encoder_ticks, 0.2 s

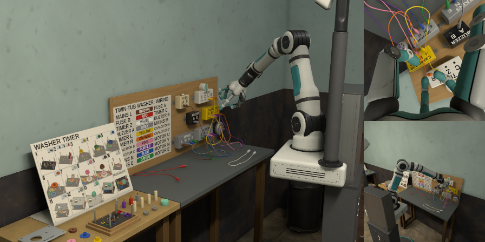R joints 46 16 103 46 33 -69, 576 -401 273, 66 -13 -74, 72 -14 68, 43, tips 0 -29 132, 113 -37 129, 16 25 132, -16 25 133, -113 -37 129. Torso joints 644. Base. Camera -255 1889 721, 42 -88 -22, -90 -43 0
2576,2227,3221,2568,2422,1269,43,0,-29,132,113,-37,129,16,25,132,-16,25,133,-113,-37,129,644,0,0,2048

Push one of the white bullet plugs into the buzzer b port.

2575,2187,3269,2411,2409,1470,41,0,-30,132,112,-36,130,16,22,132,-15,22,133,-112,-37,130,644,0,0,2048
